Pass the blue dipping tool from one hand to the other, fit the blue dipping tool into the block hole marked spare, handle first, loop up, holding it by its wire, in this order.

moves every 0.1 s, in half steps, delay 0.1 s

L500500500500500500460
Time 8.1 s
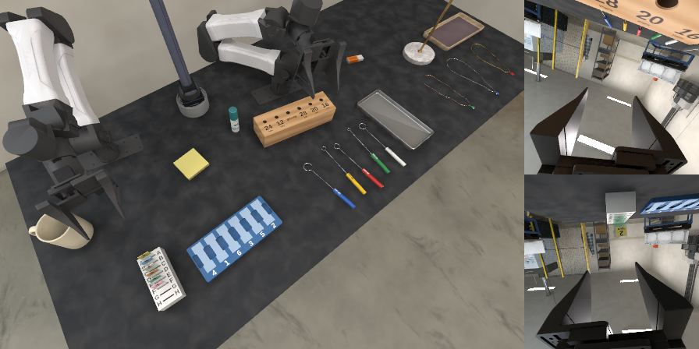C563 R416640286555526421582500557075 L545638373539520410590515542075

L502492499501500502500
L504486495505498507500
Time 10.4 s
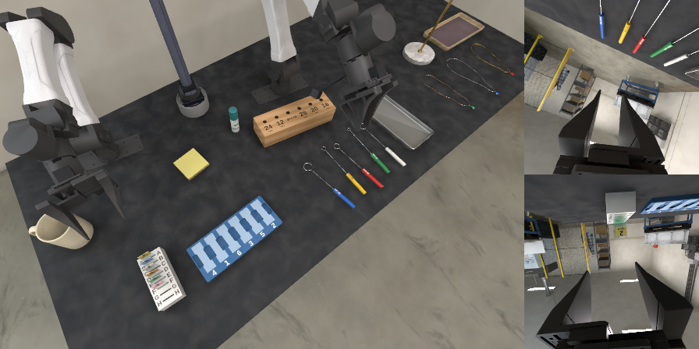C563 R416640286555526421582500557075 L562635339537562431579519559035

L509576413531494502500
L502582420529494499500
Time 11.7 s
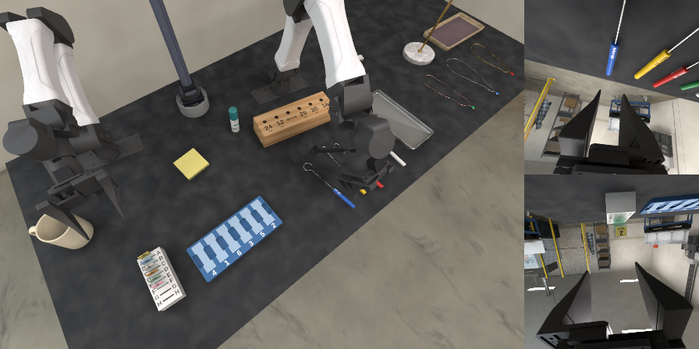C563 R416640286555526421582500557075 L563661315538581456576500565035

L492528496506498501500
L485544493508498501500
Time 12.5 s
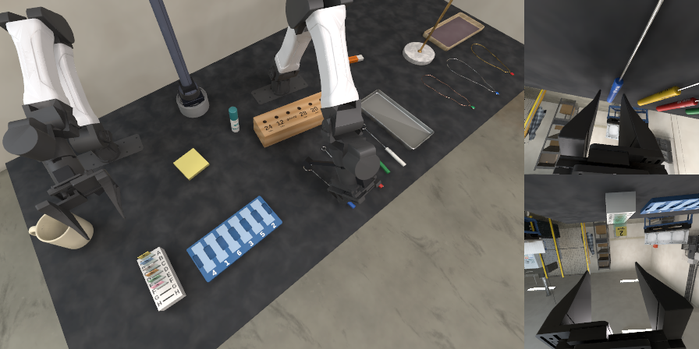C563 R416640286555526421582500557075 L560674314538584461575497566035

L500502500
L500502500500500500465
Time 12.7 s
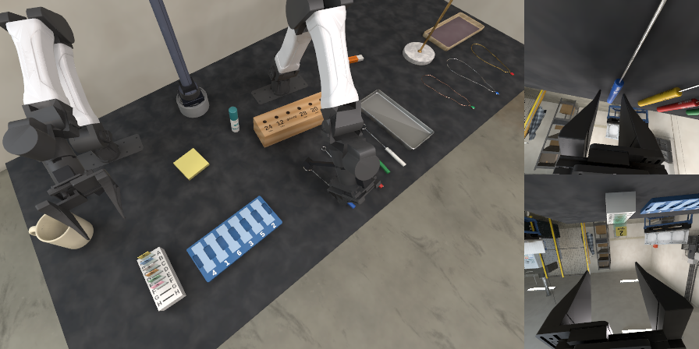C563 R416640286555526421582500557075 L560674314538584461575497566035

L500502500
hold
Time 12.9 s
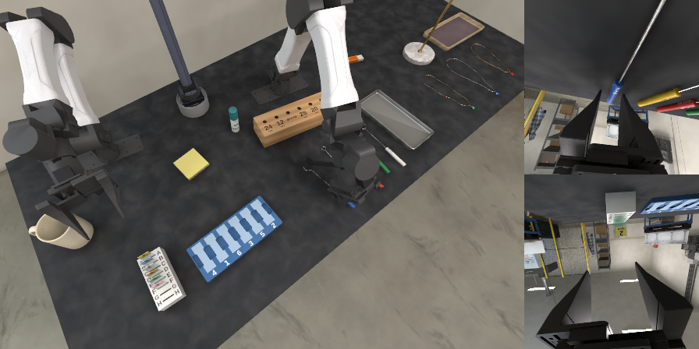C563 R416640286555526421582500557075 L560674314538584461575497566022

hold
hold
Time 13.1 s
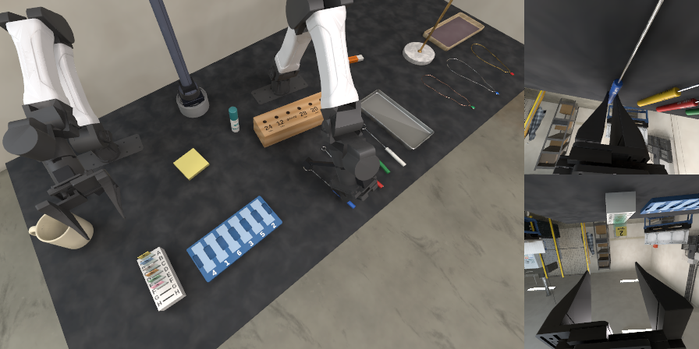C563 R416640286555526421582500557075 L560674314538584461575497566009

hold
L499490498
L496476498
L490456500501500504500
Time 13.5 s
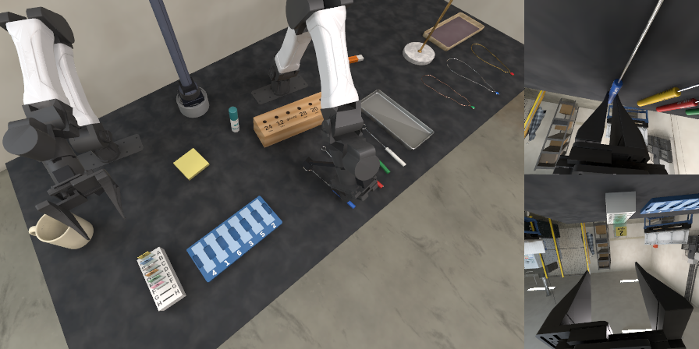C563 R416640286555526421582500557075 L560673314538584461575497566009

L482442503501500509500
R503498500500498500500 L466444507502504520500
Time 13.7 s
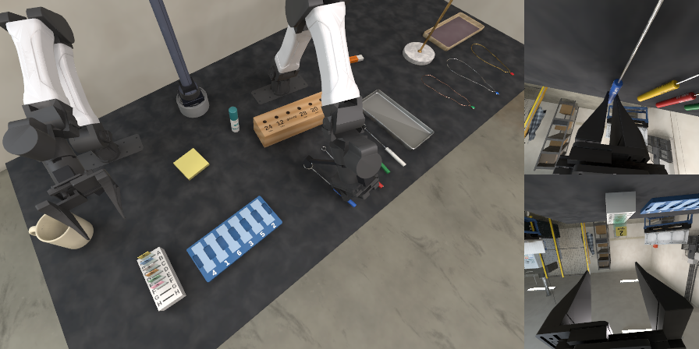C563 R416640286555526421582500557075 L560670314537584461575497566009

R511496502498496501460 L447452511504506529500
R530488504495488503500 L433462516505506538500
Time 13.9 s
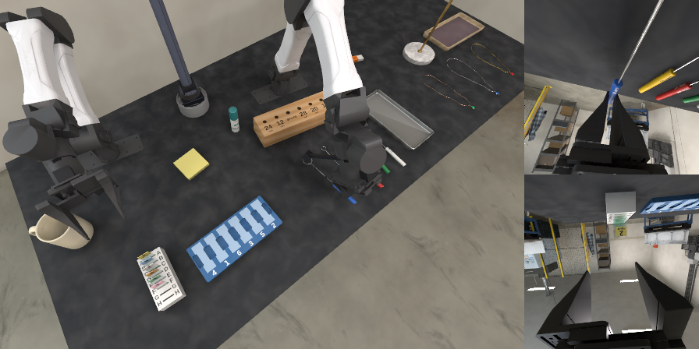C563 R417640286556526421582500558075 L557664314533586461575501566009

R551480506492478506500 L428468519506504540500
R571470513489470508500 L423472520507504541500
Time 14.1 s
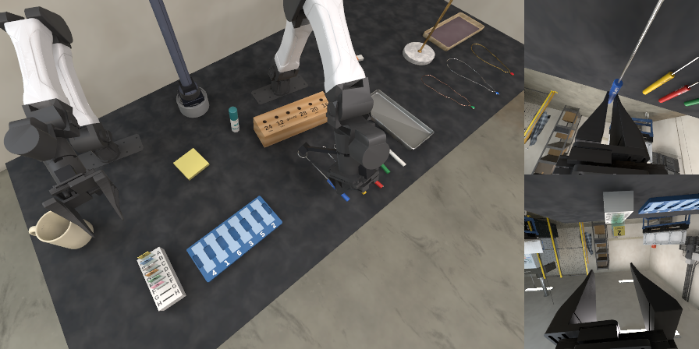C563 R419639286558526423580502560049 L551661316522590462576509564009

R586464520487464509500 L422472521509502543500
R593460524486460508500 L425470522509502543500
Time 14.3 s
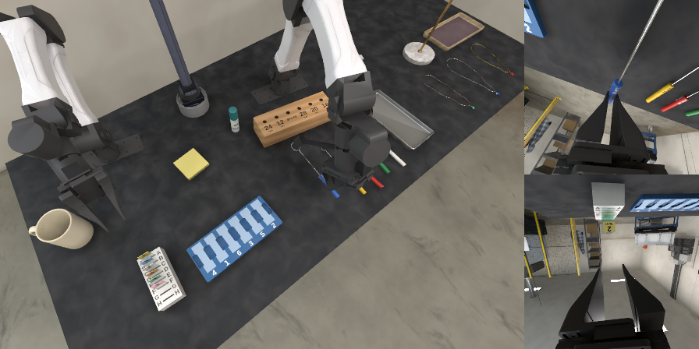C563 R427636288566525429572507569035 L542658318505593465575520563009

R594460529486460508500 L426468523509500543500
R597458536483460507500 L427468522509500543500
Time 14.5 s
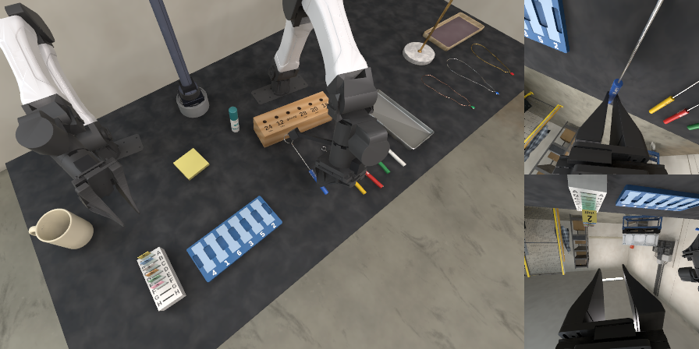C563 R434633289572524435564510576035 L537656319495594467573526564009

R597458544483460507500 L430468523510498542500
R595462550483460504500 L433466523510498542500
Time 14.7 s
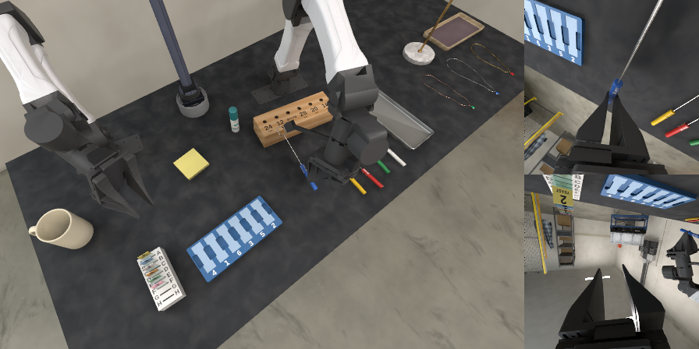C563 R443629293580523444554516583035 L530653321482593469568534564009

R594464556483460504500 L434466525512496541500
R594466563483460504500 L436464524513496542500
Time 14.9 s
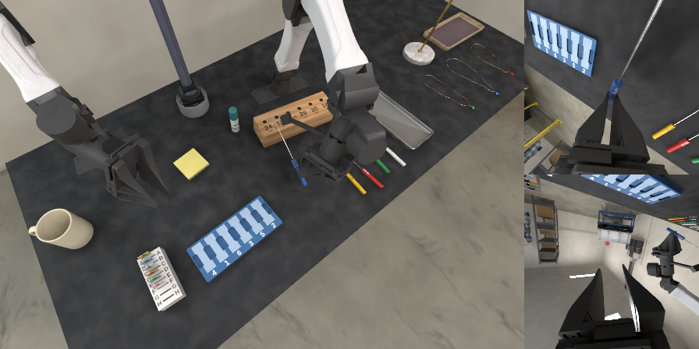C563 R452626298586522454542521588035 L524650324470591472563541566009

R593466571482460503500 L439464521513494542500
R590466578481460501500 L442466519515494541500
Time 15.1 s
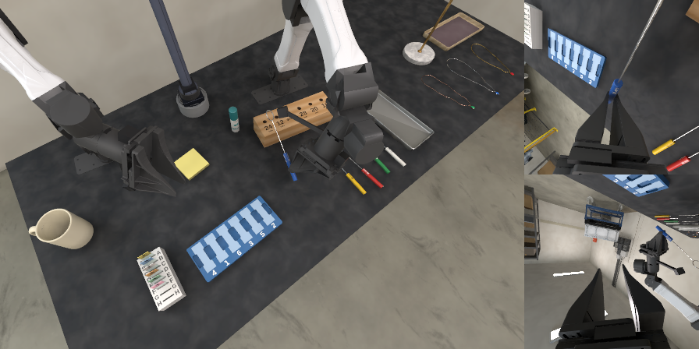C563 R462622305592521467527527592035 L516646326455586476554548569009

R589466584483460500500 L447466518515494541500
R585466592482460498500 L450466516515492541500
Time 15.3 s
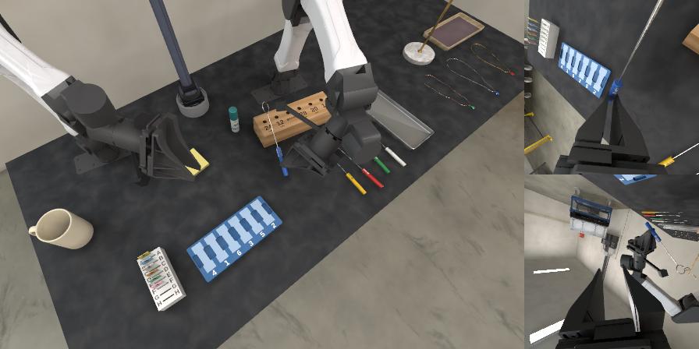C563 R469620311595520476518532593035 L512644328447582478548550572009

R579468596482460498500 L452466515516492540500
R572470601483462497500 L456470514516492540500
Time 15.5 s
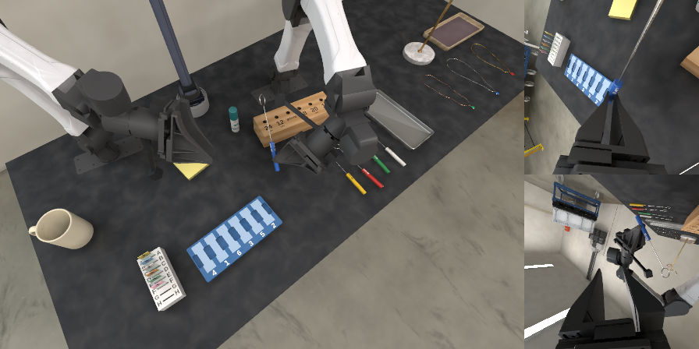C563 R477616319597518487505537593035 L507640329437575480540553575009

R568470602485464496500 L461470511518492539500
R552476590488468497500 L467476509516492536500
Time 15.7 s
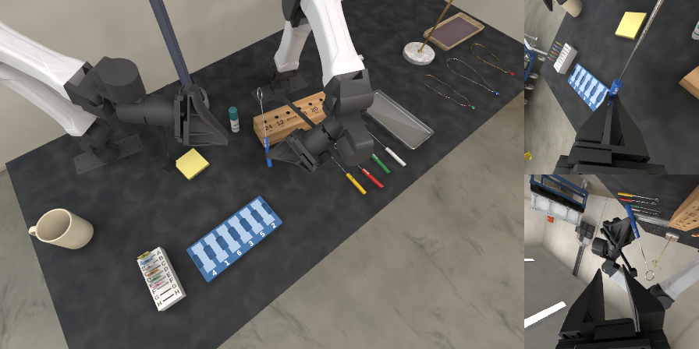C563 R484614329599517499494542591035 L503638330428567482531554579009

R537484569490476497500 L476482505513494528500
R522490541493486497500 L485490503508496519500
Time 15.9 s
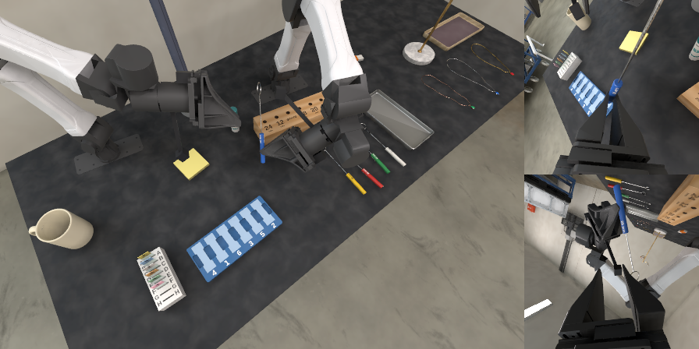C563 R490611339598516511483546587035 L499635332420557484521552583009

hold
hold
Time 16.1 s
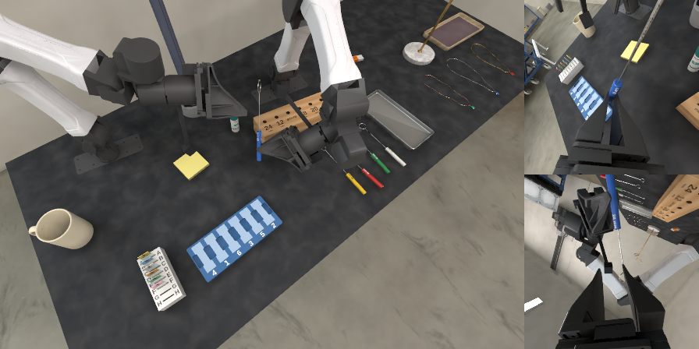C563 R491610343598516514480548585035 L498634332417554484517551584009

R501498502
L497500500501498502500
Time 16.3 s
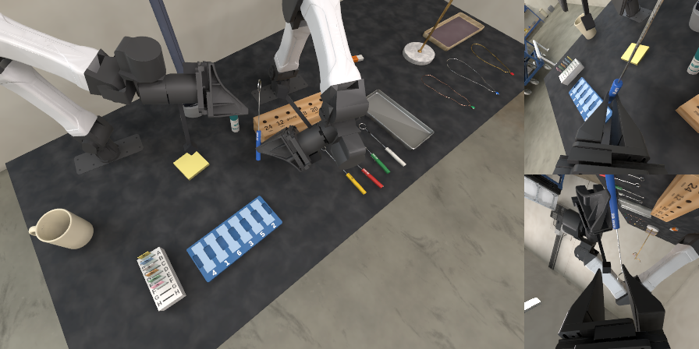C563 R491610343598516514480548585035 L498634332417553484517551584009

hold
hold
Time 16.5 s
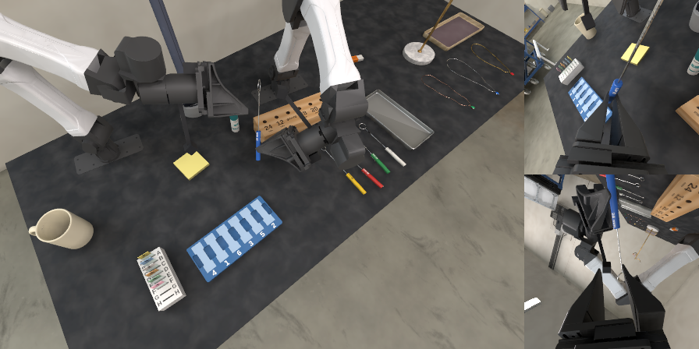C563 R491610343598516514480548585035 L498634332417553484516551584009

R509508509502500499500
R516518516504500499500
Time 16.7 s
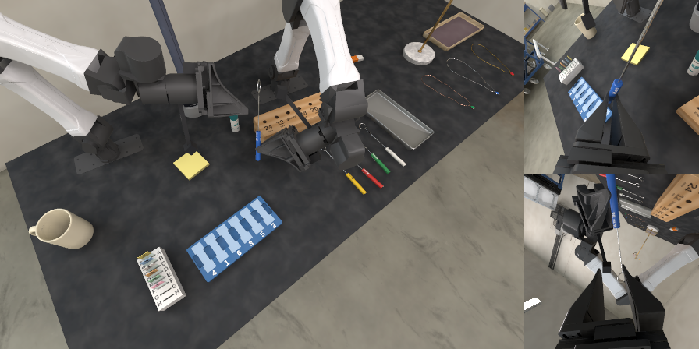C563 R492610343598516514480548585035 L498634332417553484516551584009

R527524520506500501500
R537524520504500499500
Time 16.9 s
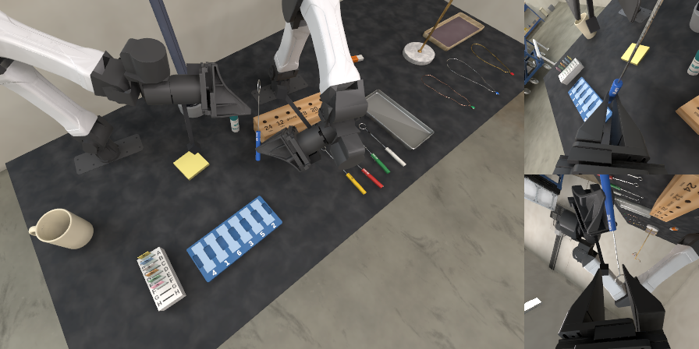C563 R494613346598515515480546586035 L498634332417553484516551584009

R540518515
R536510509502500499500
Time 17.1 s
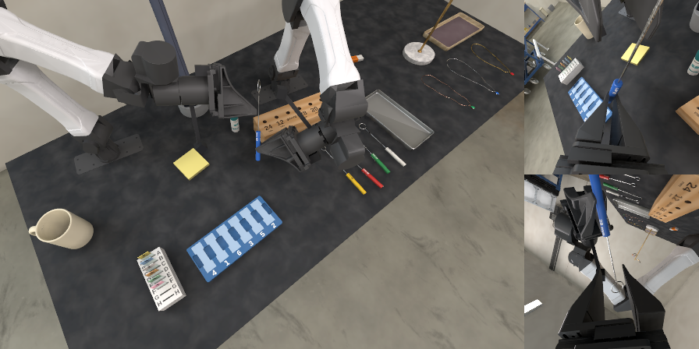C563 R497615347598515515480545587035 L498634332417553484516551584009

R523502505
hold
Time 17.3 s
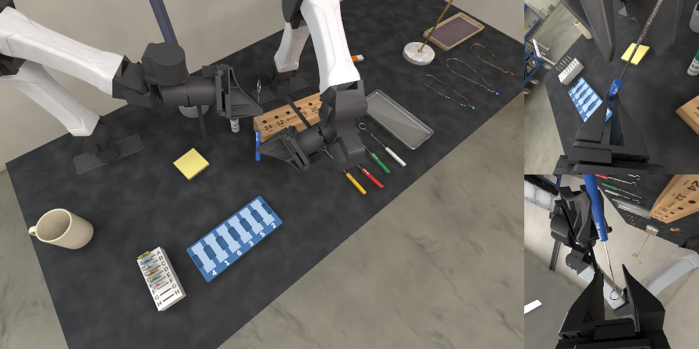C563 R500616348598515515480545587035 L498634332417553484516551584009

hold
hold
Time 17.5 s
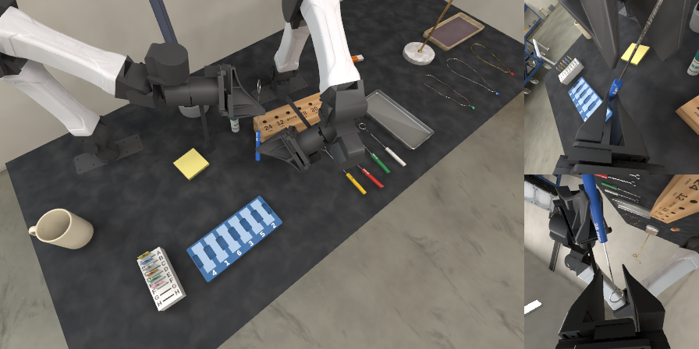C563 R501616348598515515480545587035 L498634332417553484516551584009

R502498499500502500465
hold
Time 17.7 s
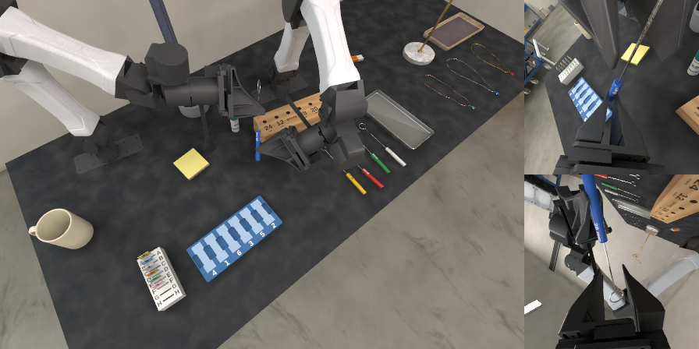C563 R501616348598515515480545587034 L498634332417553484516551584009

hold
hold
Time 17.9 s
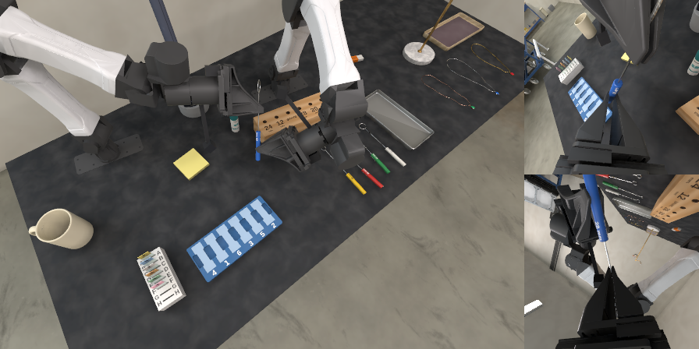C563 R501615348598515514480545587001 L498634332417553484516551584009

R502502499500500500500 L500496500
hold
R501500502
hold
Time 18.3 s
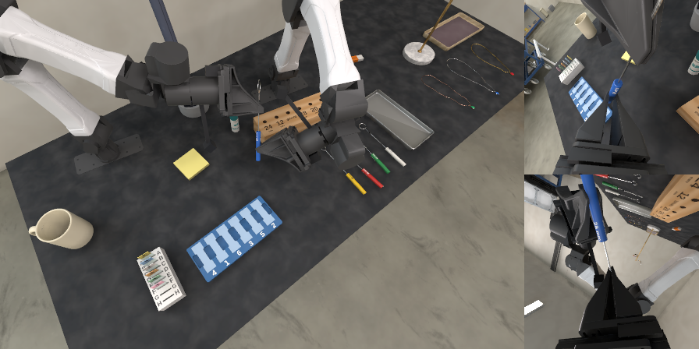C563 R501615348598515514480545587001 L498634332417553484517551584009

L498496501501500502500
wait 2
L500496500501500502525
hold
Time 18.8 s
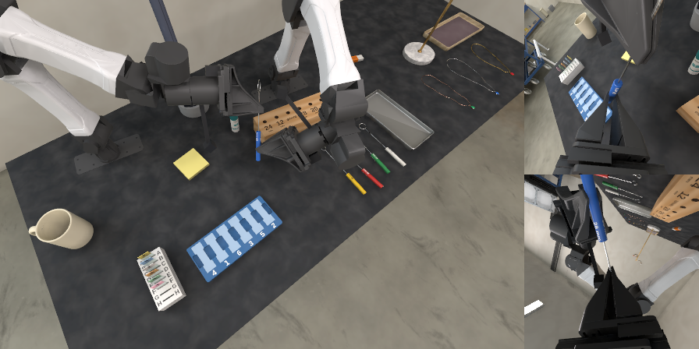C563 R501615348598515514480545587001 L498634332417553484517551584009

L497498500
hold
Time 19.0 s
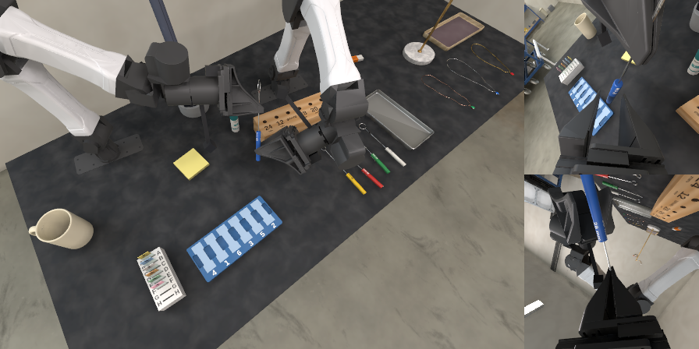C563 R501615348598515514480545587001 L498634332417553484517551584034

L503496500
L511490502
R505496504503500500500 L525488507502498499500
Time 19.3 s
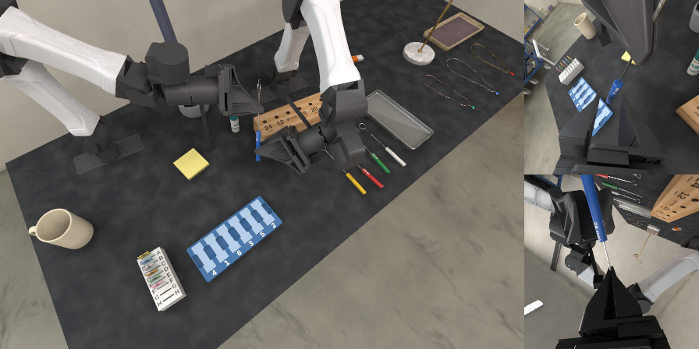C563 R501615348598515514480545587001 L499634332417553484517551585034

R515488511507502500500 L543490511505496497500
R529476526516506498500 L556504517513494491500
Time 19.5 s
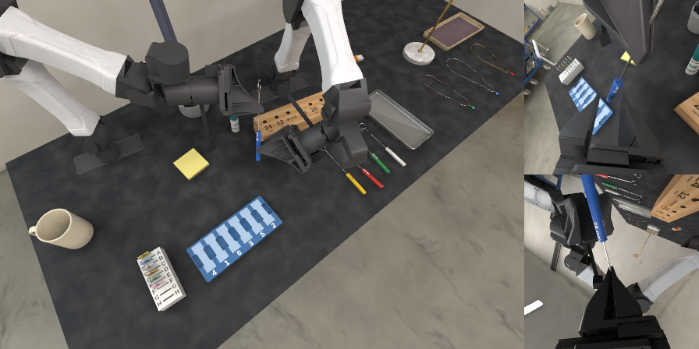C563 R501615348598515515480544588001 L501633332417554484516550585034

R543468546528508497500 L561522523520490483500
R555468564535510497500 L563540529525486477500
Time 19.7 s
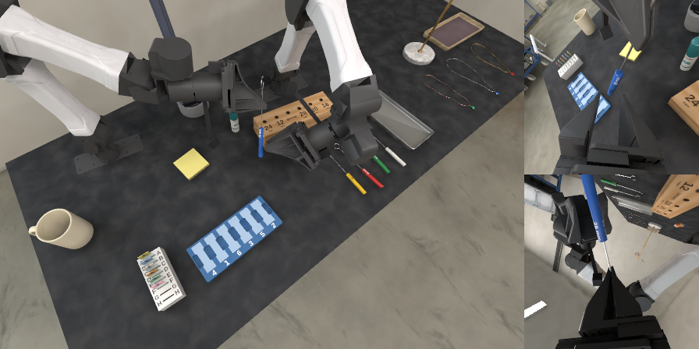C563 R503613350598514514482541590001 L505633333419556484516547587034

R561478575539512497500 L563548534529484475500
R560492580542512497500 L563548536531484475500
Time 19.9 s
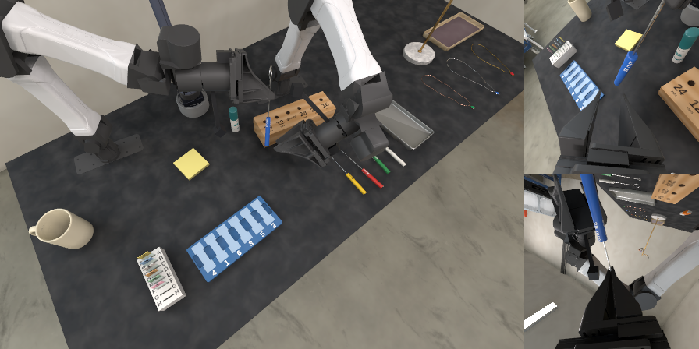C563 R510610358599511512486528595001 L513637337425565486514537592034

R556506585544510496500 L563546541533484474500
R550522587543510494500 L561546545533482474500
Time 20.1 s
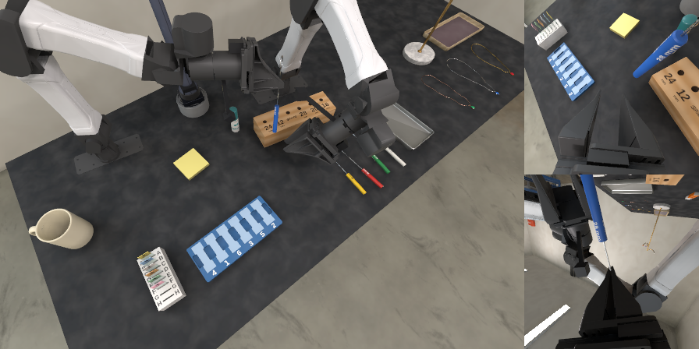C563 R514609363599510509489518598001 L517641339430570488513529595034

R544536582540508494500 L561544547533482477500
R534542572534508493500 L562542552533482477500
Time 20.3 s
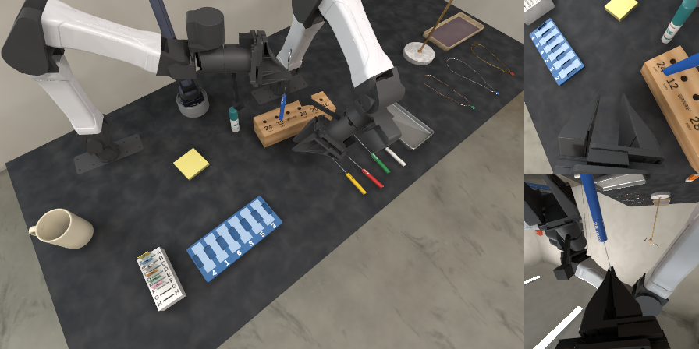C563 R518611371599507508492504600001 L523645343436577492509517598034

R523542553525504494500 L558538554530484476500
R515532531515502497500 L550534550529484479500
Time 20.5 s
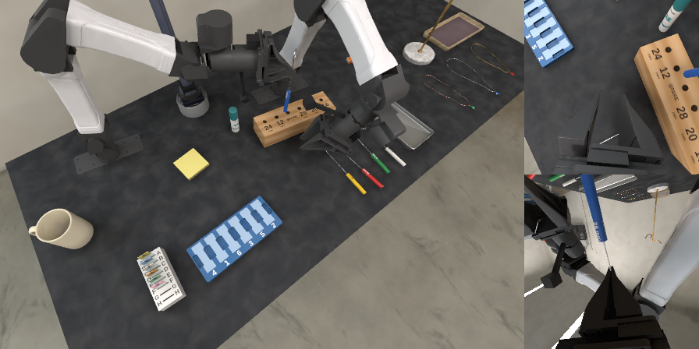C563 R522615379600505506495492600001 L528649348442582497504506600034

R508522514 L539526541523488484500
R502510503 L524516527515492490500
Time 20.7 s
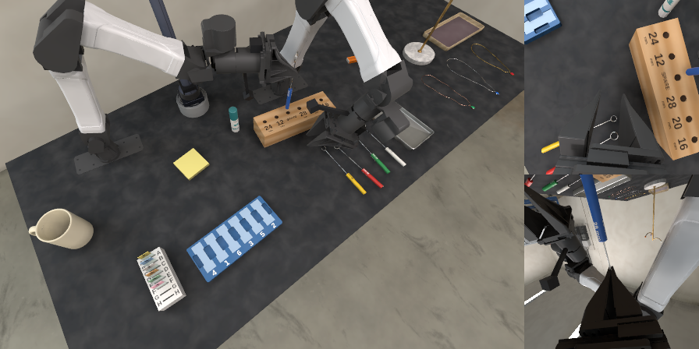C563 R523619382600504505495487599001 L533653353448586503499496600034

L513508515
hold
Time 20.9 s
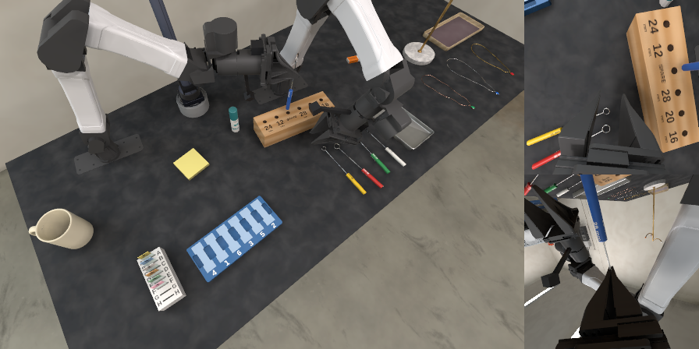C563 R523620383600504505495486599001 L536654356452587506496491599034

hold
R500500500502502499500 L500500500
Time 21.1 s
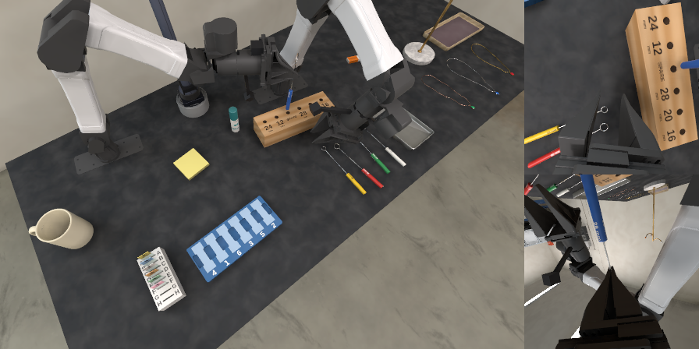C563 R523620383600504505495486599001 L536655357452587507495490599034

hold
hold
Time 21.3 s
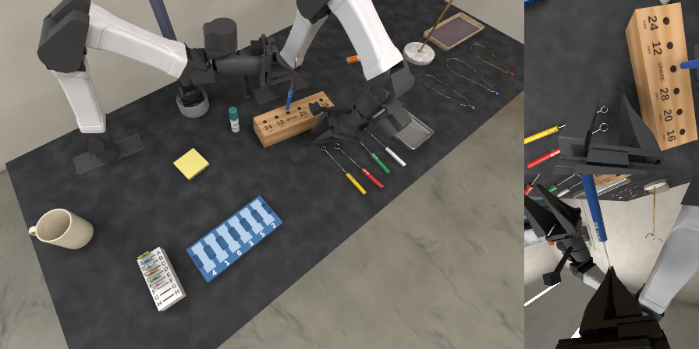C563 R523620383600504505496486599001 L536655357452587507495490599034

R499508498501500494500
R495516496501500492500
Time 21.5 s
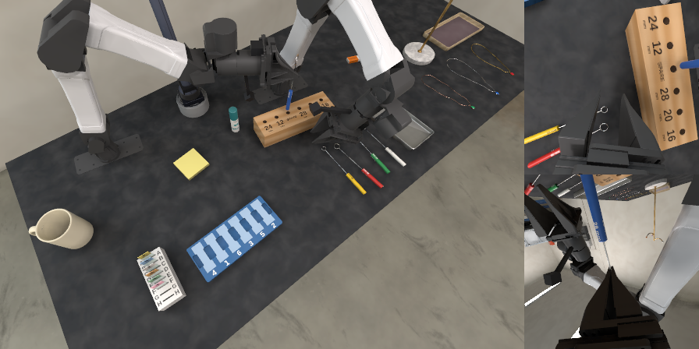C563 R523621382600503505496486599001 L536655357452587507495490599034

R493514497501500492500
hold
